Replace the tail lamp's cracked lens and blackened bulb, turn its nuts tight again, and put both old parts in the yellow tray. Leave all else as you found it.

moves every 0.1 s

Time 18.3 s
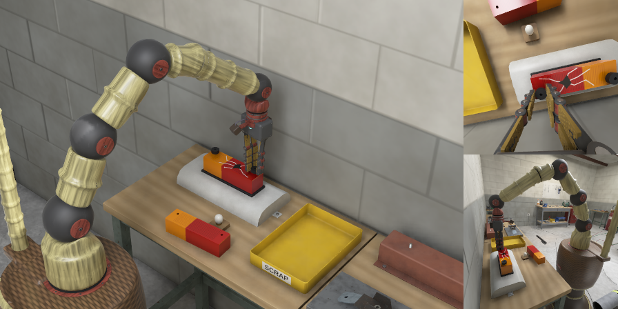C535 R525831702500600500427500569024e454710642

R499498498500436501500
R499498498500436501500
R499498497500436501500
R500498497500436501500
R500498497500437501500
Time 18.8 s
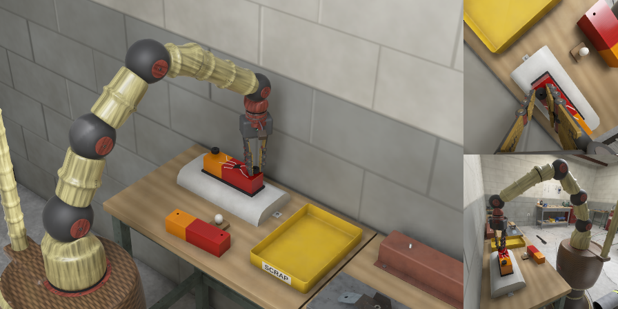C535 R525831702501600500403501475024e454710642

R500498497500437501500
R500498498500436501500
R500498498499436500500
R500498498500437500500
R501498498500441500510
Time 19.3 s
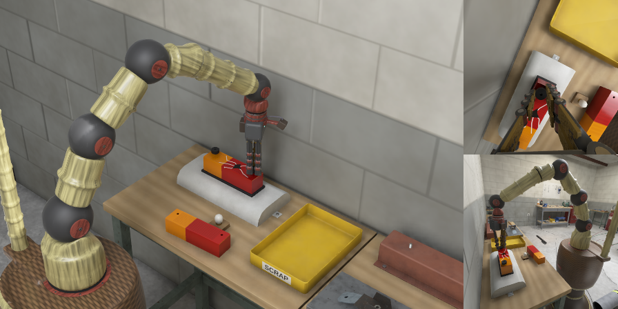C535 R524831702500600500492500400024e454711642

R501498498500461500500
hold
R501498498500497500500
hold
hold
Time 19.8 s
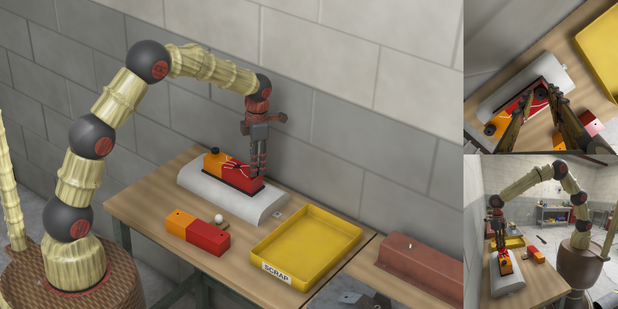C535 R525831702500600500526500404034e454711642

hold
hold
R499499499500525500500
R500499498500550500500
R500498498499563499500
R500498498499564499500
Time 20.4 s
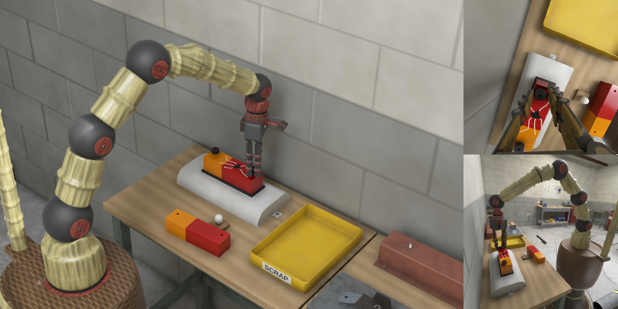C535 R525831702501600499461500408034e454711642

R499498499500564500500
R499499499500563500500
R499498499500563500500
R499499499500564500500
R499498498500564500500
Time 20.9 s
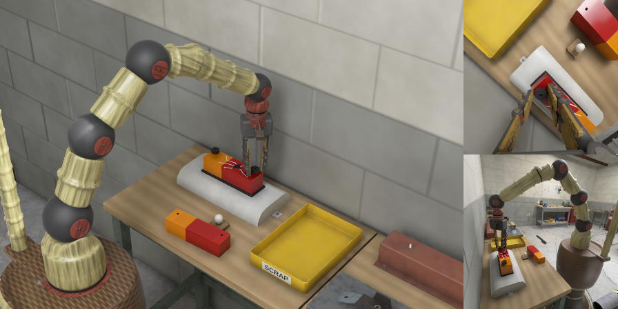C535 R524831702500600500400500496034e454711642

R499498498500563500500
R499498499500563500500
R499499499499564500500
R500499499499564500500
R500499499500563500500
